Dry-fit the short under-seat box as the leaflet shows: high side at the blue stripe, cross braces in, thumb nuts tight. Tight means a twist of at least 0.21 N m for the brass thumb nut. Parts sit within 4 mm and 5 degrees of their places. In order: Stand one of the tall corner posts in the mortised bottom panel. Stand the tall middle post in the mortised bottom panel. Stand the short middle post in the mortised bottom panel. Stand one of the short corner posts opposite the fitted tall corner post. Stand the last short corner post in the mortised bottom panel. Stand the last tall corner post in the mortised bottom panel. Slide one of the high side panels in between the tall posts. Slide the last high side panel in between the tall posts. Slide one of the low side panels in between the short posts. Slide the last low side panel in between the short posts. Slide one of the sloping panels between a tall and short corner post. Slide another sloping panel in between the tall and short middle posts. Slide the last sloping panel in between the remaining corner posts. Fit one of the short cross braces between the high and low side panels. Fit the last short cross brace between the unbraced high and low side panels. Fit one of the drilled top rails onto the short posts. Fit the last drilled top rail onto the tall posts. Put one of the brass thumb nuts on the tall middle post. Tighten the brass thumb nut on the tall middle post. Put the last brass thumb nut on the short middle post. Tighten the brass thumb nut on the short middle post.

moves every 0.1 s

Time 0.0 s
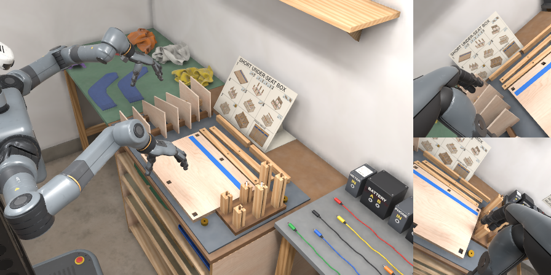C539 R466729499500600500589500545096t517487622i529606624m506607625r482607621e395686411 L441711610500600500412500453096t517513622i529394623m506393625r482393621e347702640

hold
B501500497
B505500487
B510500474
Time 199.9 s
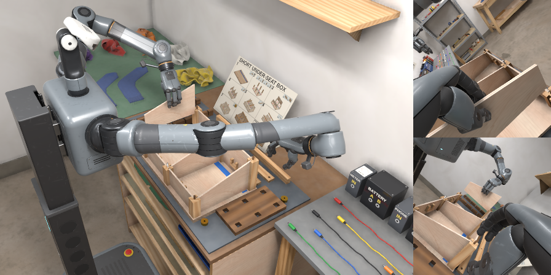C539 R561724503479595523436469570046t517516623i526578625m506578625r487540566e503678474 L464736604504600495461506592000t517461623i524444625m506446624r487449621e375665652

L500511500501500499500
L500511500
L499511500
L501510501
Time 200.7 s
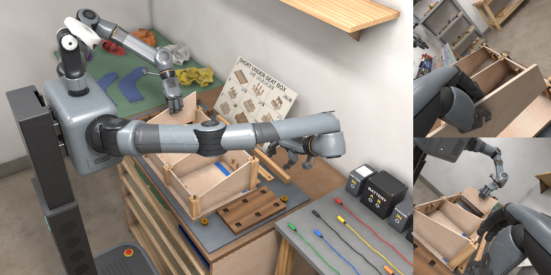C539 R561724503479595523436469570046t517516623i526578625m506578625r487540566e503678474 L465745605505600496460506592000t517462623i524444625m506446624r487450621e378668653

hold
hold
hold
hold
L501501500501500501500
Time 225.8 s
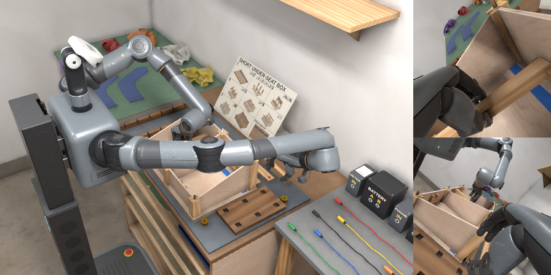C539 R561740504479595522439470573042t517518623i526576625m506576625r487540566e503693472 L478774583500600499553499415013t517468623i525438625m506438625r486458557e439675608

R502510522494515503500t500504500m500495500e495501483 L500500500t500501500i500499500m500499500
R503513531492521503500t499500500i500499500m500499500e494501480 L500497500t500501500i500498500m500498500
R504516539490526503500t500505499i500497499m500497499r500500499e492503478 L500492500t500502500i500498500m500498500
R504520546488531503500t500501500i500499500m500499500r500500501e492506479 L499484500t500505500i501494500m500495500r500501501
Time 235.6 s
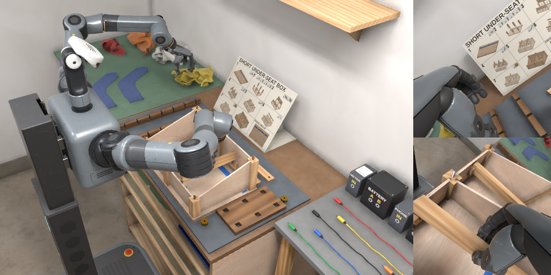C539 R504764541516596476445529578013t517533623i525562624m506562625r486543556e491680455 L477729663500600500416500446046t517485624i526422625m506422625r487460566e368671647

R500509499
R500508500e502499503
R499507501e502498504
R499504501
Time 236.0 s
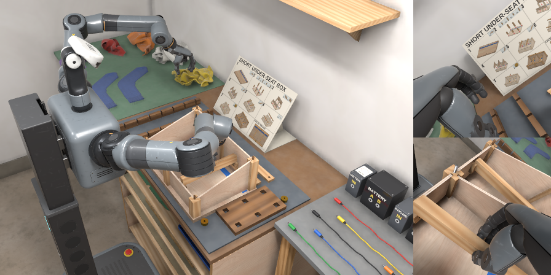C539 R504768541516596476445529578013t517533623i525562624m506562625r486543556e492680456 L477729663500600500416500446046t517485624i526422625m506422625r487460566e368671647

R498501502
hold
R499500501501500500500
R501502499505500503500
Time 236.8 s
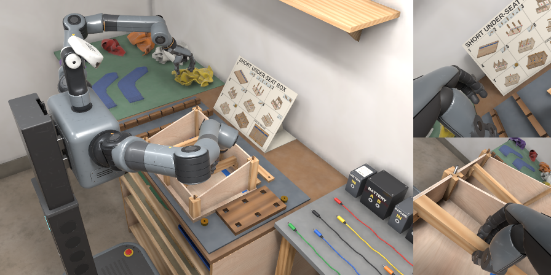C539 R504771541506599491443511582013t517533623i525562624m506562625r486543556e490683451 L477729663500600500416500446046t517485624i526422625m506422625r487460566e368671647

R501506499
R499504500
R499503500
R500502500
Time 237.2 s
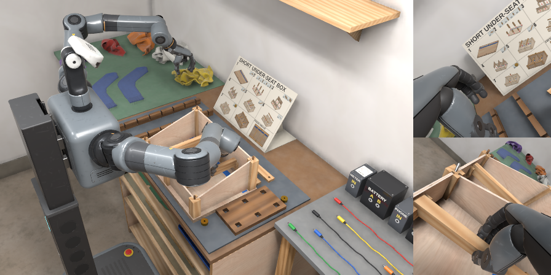C539 R504773541506600493443509582013t517532623i525562624m506562625r486543556e491684451 L477729663500600500416500446046t517485624i526422625m506422625r487460566e368671647

R500501500
hold
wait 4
R500500500
R500496500
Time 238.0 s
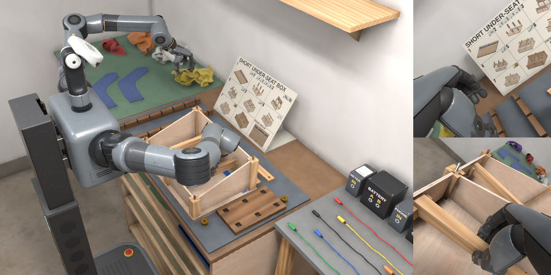C539 R504773541506600493443509582013t517532623i525562624m506562625r486543556e491684451 L477729663500600500416500446046t517485624i526422625m506422625r487460566e368671647

R500491500
R500483500i499485494m500483491
R500475499
R503469497501500501500
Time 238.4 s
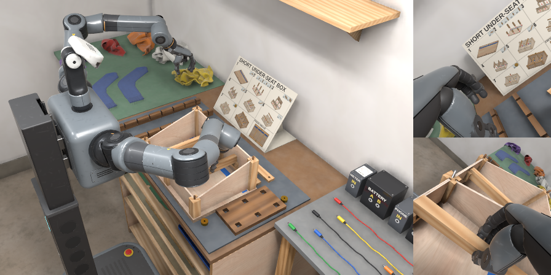C539 R504767541506600493443509582013t517532623i525562624m506562624r486543556e489683449 L477729663500600500416500446046t517485624i526422625m506422625r487460566e368671647

R508467494502500502500
R519468486503500503500
R529471479505500505500
R537474473506500506500
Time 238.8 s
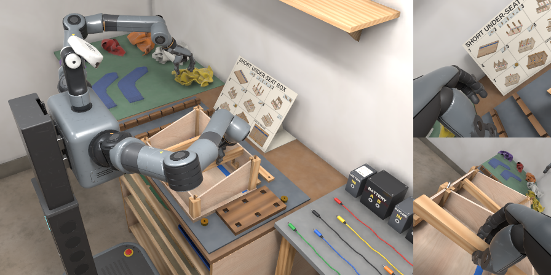C539 R511753535501600498443503582013t517532623i525562624m506562624r486543556e484682444 L477729663500600500416500446046t517485624i526422625m506422625r487460566e368671647

R541477469507500506500
R547476468508500506500e501499502
R549477468507500507500t506529488i499488496e505498507
R549478469507501506500e510500511
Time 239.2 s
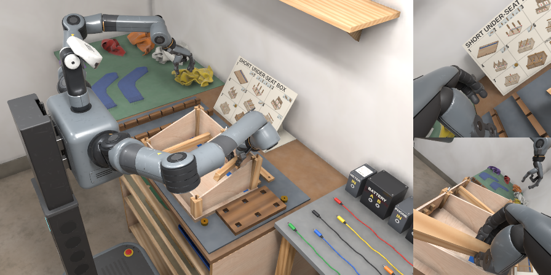C539 R528742522491599509442488581014t512531623i525558622m506566625r486543556e484682444 L476729663500600500416500446046t517485624i526422625m506422625r487460566e368671647

R548480469507501506500t511531487i499492497m500478489e513502514
R544480470506502505500e515502517
R538483473505502505500
R531485477504501504500t507530487i499487496m500483492
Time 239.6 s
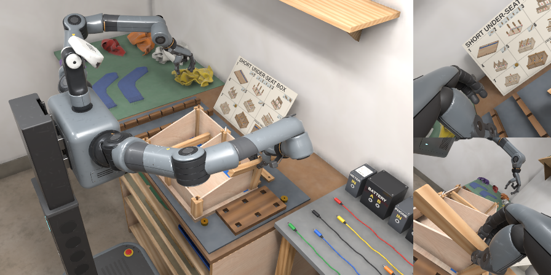C539 R546734510482597519445474579013t518532623i525561623m506561624r486543556e490683452 L477729663500600500416500446046t517485624i526422625m506422625r487460566e368671647

R523488482503500503500
R515492489502500502500
R508496494501500501500t502529487i499485494
R503498497
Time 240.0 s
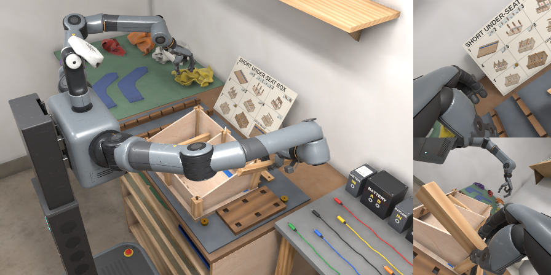C539 R553730504479595523446469578013t520532623i525562624m506560624r486543556e495685458 L477729663500600500416500446046t517485624i526422625m506422625r487460566e368671647

hold
R500500500500500500500
R500500500
Rt501529488
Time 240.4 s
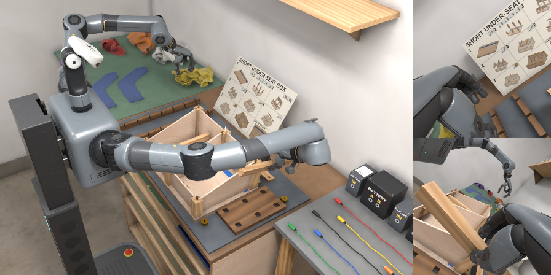C539 R553730504479595523446469578013t520532623i525562624m506560624r486543556e495685458 L477729663500600500416500446046t517485624i526422625m506422625r487460566e368671647

Lt500508500i499507500m500507500r500505499
Lt502514502i499506501m500507502
Lt502516501i499506501m500507502
Lt501515500i499506501m500508501r500503502
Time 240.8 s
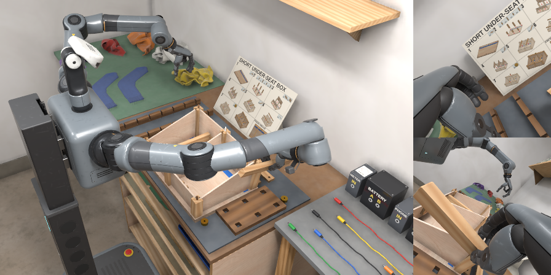C539 R553730504479595523446469578013t519532623i525562624m506561624r486543556e495685458 L477729663500600500416500446054t518499625i526428626m506429627r487465565e368671647

Lt499516497i499508500m500510499
Li499509500m500511498
Rt501530487i499486495 Li499510499m500511498
Li499510498m500510497
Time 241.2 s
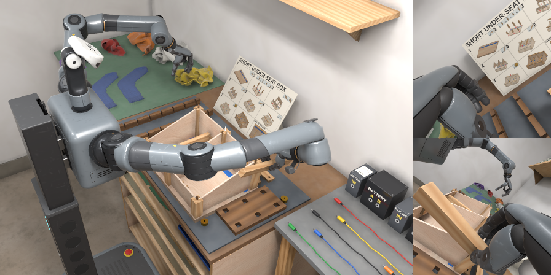C539 R553730504479595523446469578013t519532623i525562624m506561624r486543556e495685458 L477729663500600500416500446055t517512622i525439626m506442625r488467568e368671647

Li499510498
Li499507498
hold
hold
L502501497
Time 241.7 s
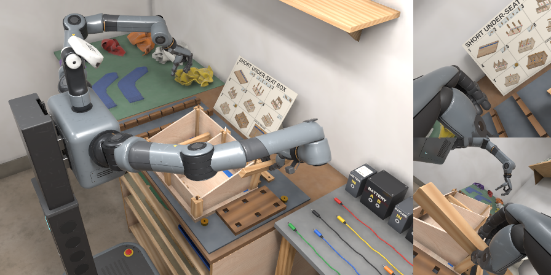C539 R553730504479595523446469578013t518532623i525562624m506561624r486543556e495685458 L477729663500600500416500446049t517513622i524447624m506447623r488467568e368671647

Rt501529487 L506503494
L511506490
L516508485e518492498
Re500503498 L522511479e525491496
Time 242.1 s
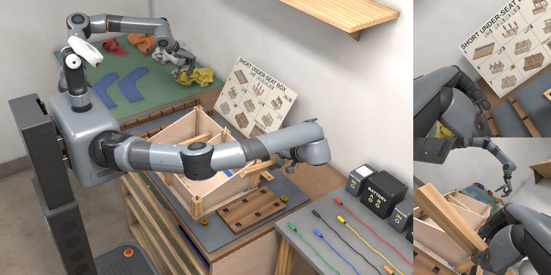C539 R553730504479595523446469578013t517532623i525561624m506561624r486543556e495685458 L481731659500600500416500446049t517513622i524447624m506447623r488467568e373669647

L526514475499500501500e532492496
L531518470
L535519467
L536520466500499501500
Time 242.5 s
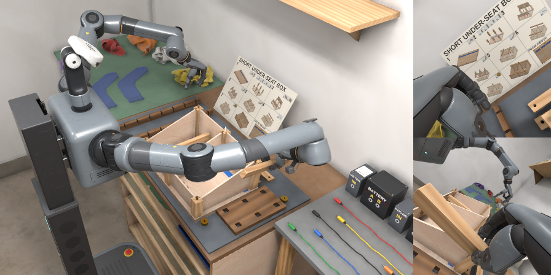C539 R553730504479595523446469578013t517532623i525561624m506561624r486543556e495686458 L494739646499600499416498446049t517513622i524447623m506447623r488467568e389667644

L536520465
L537520465499500500500e547502483
L537520465499500500500
L537520465
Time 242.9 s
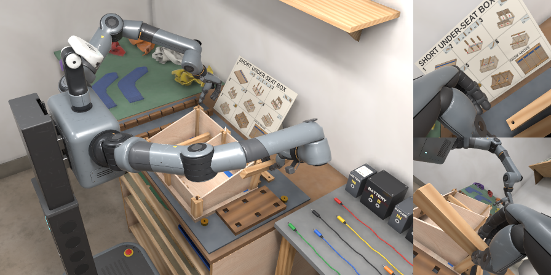C539 R553730504479595523446469578013t517532623i525561624m506561624r486543556e495686458 L510747631497600498416496445049t517513622i524447623m506447623r488467568e409668637

L536520465500499500500
L536520466500499501500
L536520466
L536520466499500500500
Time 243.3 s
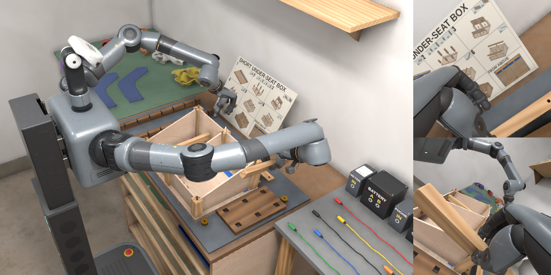C539 R553730504479595523446469578013t517532623i525561624m506561624r486543556e495686458 L526757616495600497417494445049t517513622i524447623m506447623r488467568e428676627

L536520466
L534523469500500500500
L530527471500500500500
L522532480
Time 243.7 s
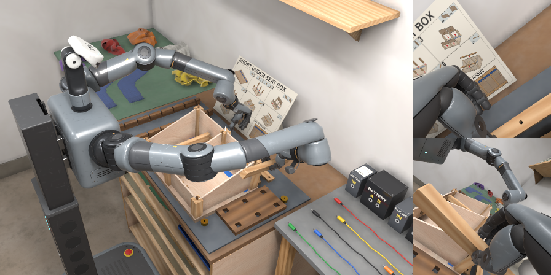C539 R553730504479595523446469578013t517532623i525561624m506561624r486543556e495686458 L541767602493600496417492445049t517513622i524447623m506447623r488467568e441689613

Rt501529488 L514535488500500499500
L506531496
L501526500
L499518502
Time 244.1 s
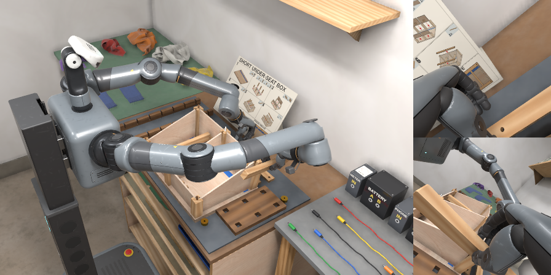C539 R553730504479595523446469578013t516532623i525561624m506562624r486543556e495686458 L544780598494600496417493445049t517513622i524447623m506447623r488467568e445700607

L500511502
L500505501
L500501500500500500500
hold
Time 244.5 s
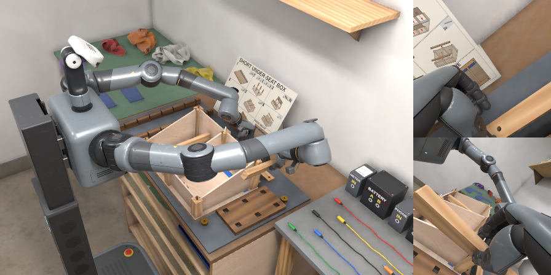C539 R553730504479595523446469578013t516532623i525561624m506562624r486543556e495686458 L545783599494600496417493445049t517513622i524447623m506447623r488467568e445702607

hold
L499503500
L500506500
L501511500
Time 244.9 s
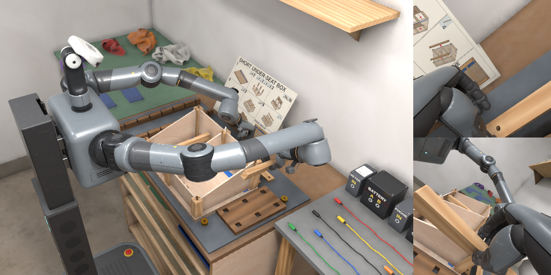C539 R553730504479595523446469578013t516532623i525561624m506562624r486543556e495686458 L544785599494600496417493445049t517513622i524447623m506447623r488467568e446703607

L501515501
L501516501
L501514501
L500511500
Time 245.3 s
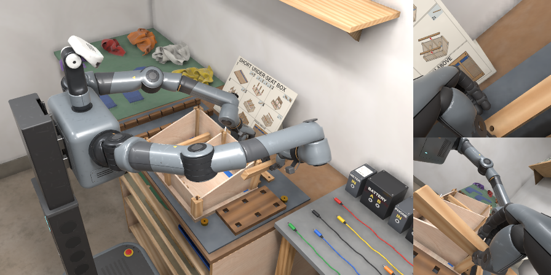C539 R553730504479595523446469578013t516532623i525561624m506562624r486543556e495686458 L545791599494600496417493445049t517513622i524447623m506447623r488467568e446708605

L500507500
hold
L499504499t501496501
Lt501494502
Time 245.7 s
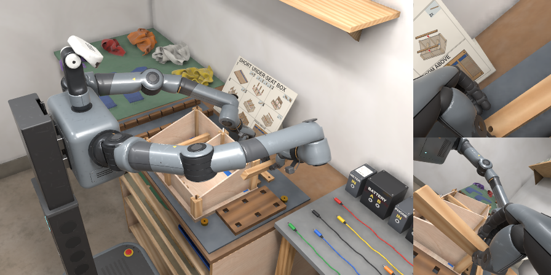C539 R553730504479595523446469578013t516532623i525561624m506562624r486543556e495686458 L545792599494600495417492444051t517514621i524447623m506447623r488467568e446710604

Lt502493503
Lt502487504
Lt496486503
Lt493487502
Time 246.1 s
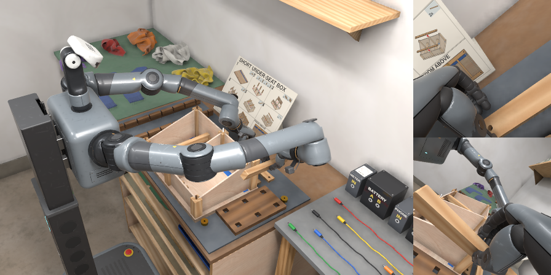C539 R553730504479595523446469578013t516532623i525561624m506562624r486543556e495686458 L545792599493600495417492445048t516512622i524447623m506447623r488467568e446710604

hold
Lt493488501
Lt493488501
Lt493489501
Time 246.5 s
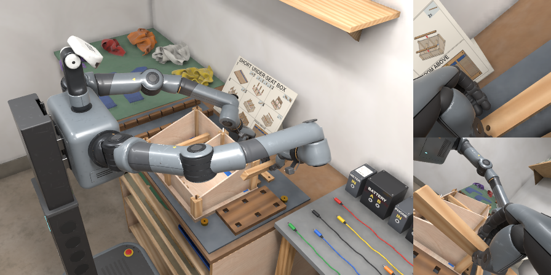C539 R553730503479595523446469578013t516532623i525561624m506562624r486543556e495686457 L545792598493600495417491444046t510509622i524447623m506447623r488467568e446710604

Rt503529487i499488495m500483491 Lt495489501
Lt501495501
Lt509496502i500498501
Lt509495502
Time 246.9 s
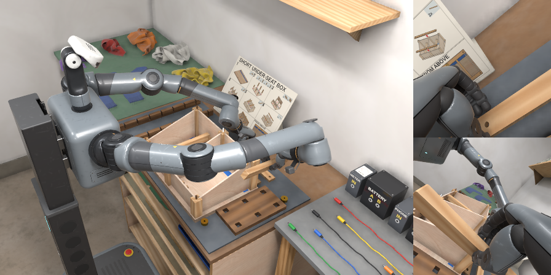C539 R553730504479595523446469578013t516532623i525561623m506562624r486543556e495686458 L545792599494600496417493444035t508500623i524450623m506447623r488467568e446710604

Lt508496501
Lt505495501
Lt503495500
L499502501t499493500
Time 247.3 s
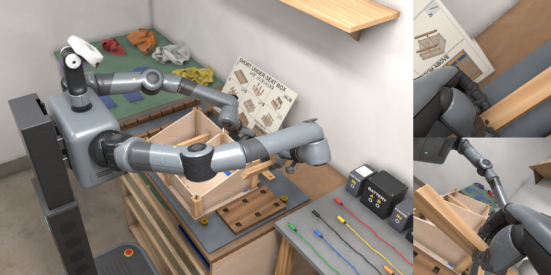C539 R553730504479595523446469578013t516532623i525561623m506562624r486543556e495686458 L545792599495600496417493445031t516496625i524449623m506447623r488467568e446710604

L499501501t496492500
Lt493492499
Lt493491499
L500501501t496491499
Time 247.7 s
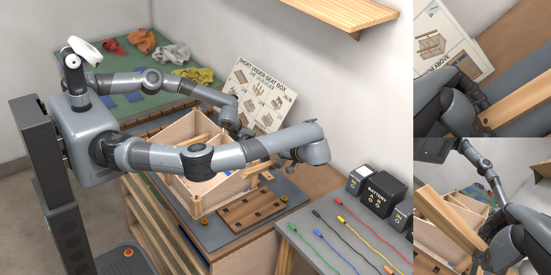C539 R553730504479595523446469578013t516532623i525561623m506562624r486543556e495686458 L545792599494600496417493444028t511492624i524448623m506446623r488467568e446709604

Lt501491499
Lt507495500m500503499
Lt511483500m500505498
Lt511482499m500506497
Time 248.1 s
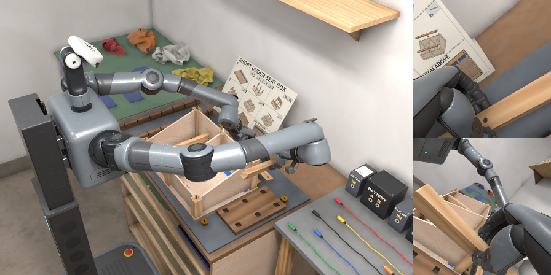C539 R553730504479595523446469578013t516532623i525561623m506562624r486543556e495686458 L545792599494600496417493445028t514491624i524448623m506446624r488467568e446709604

Lt509482499m500507497
Lt504484498m500507496
Lt496485498i500503499
Lt490484498
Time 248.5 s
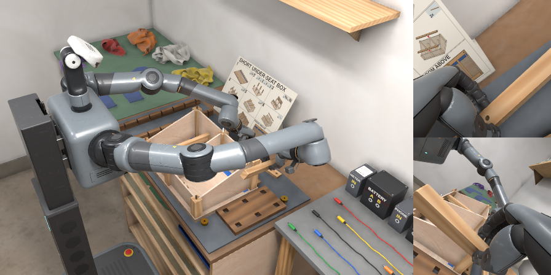C539 R553730504479595523446469578013t516532623i525561623m506562624r486543556e495686458 L545792599495600496417493445027t520489624i524445624m506447623r488467568e446709605

Rt504529488i499488496
hold
Lt504485499m500502499
Lt508485499
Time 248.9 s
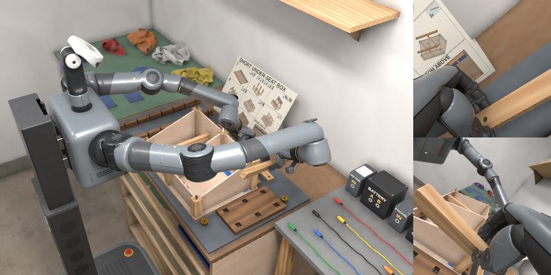C539 R553730504479595523446469578013t517532623i525561624m506562624r486543556e495686458 L545792599495600496417493444027t512489624i524446624m506445624r488467568e446709604

Lt510486500m500503499
Lt509487500
Lt506487499
L500501500t501486499i500502500
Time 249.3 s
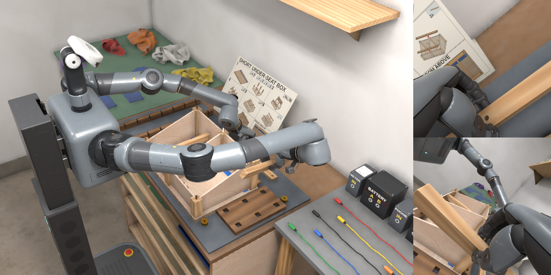C539 R553730504479595523446469578013t517532623i525561624m506562624r486543556e495686458 L545792599494600496417493445028t519489624i524445624m506445624r488467568e446709605

L500499501
L500497501
L500494500t498487499
L499486500t496487498
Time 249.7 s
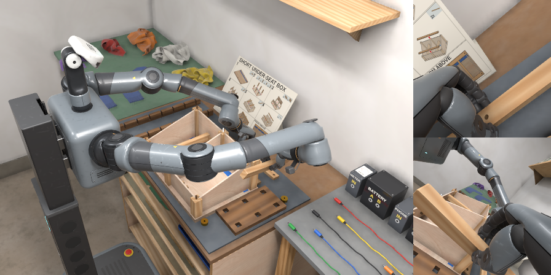C539 R553730504479595523446469578013t517532623i525561624m506562624r486543556e495686458 L545791599494600496417493445028t518487624i524443625m506443625r488467568e446708605

L499478500t495487498
L500468500t496487498
L499461499t499488499i500504499e497473505
L499454500t503489499i500503499m500506498e496470505
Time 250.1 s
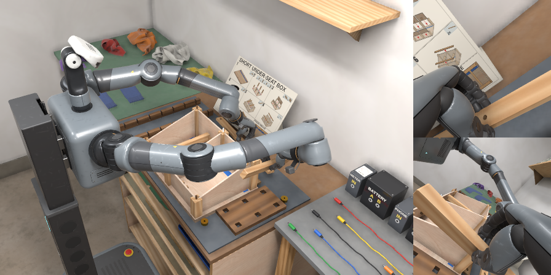C539 R553730504479595523446469578013t517532623i525561624m506562624r486543556e495686458 L545778599494600496417493444028t512486624i524443625m506441625r488467568e445699607

L499449500e494469504
L497445498
L493445496
L487448492
